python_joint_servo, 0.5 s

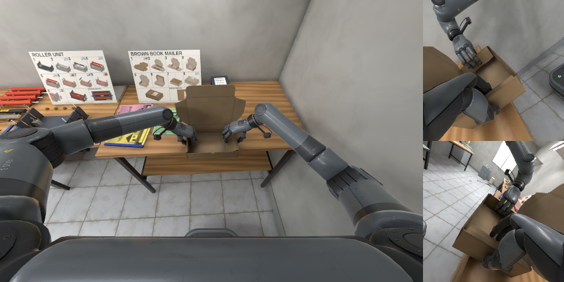R joints 33 39 -36 87 88 -67 -60, 563 -108 48, 1 14 -99, 5 99 14, 46, tips 16 16 124, 26 78 125, 6 79 125, -15 78 121. L joints 55 54 -73 90 106 -46 -56, 554 121 30, 0 0 -100, -5 100 0, 3, tips 17 -38 122, 25 -58 124, 6 -59 123, -14 -59 119. Torso joints 703. Base. Head 0 54. Camera 123 0 648, 59 0 -81, 0 -100 0
right.servo_j([0.569, 0.680, -0.627, 1.514, 1.539, -1.164, -1.054])
right.gripper.move(0.046)
right.move_thumb(0.016, 0.016, 0.124)
right.move_index(0.026, 0.078, 0.125)
right.move_middle(0.006, 0.079, 0.125)
right.move_ring(-0.015, 0.078, 0.121)
left.servo_j([0.966, 0.938, -1.280, 1.566, 1.849, -0.801, -0.979])
left.gripper.move(0.003)
left.move_thumb(0.017, -0.038, 0.122)
left.move_index(0.025, -0.058, 0.124)
left.move_middle(0.006, -0.059, 0.123)
left.move_ring(-0.014, -0.059, 0.119)
torso.move(0.703)
base.move(0.000, 0.000, 0.000)
head.move(-0.001, 0.944)

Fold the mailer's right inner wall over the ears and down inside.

right.servo_j([0.636, 0.661, -0.715, 1.484, 1.441, -1.205, -1.008])
right.gripper.move(0.045)
right.move_index(0.026, 0.077, 0.125)
right.move_middle(0.006, 0.078, 0.125)
right.move_ring(-0.016, 0.078, 0.121)
left.servo_j([0.966, 0.938, -1.280, 1.567, 1.847, -0.800, -0.978])
left.gripper.move(0.000)
left.move_thumb(0.022, -0.067, 0.108)
left.move_index(0.023, -0.040, 0.115)
left.move_middle(0.006, -0.050, 0.119)
left.move_ring(-0.014, -0.056, 0.118)
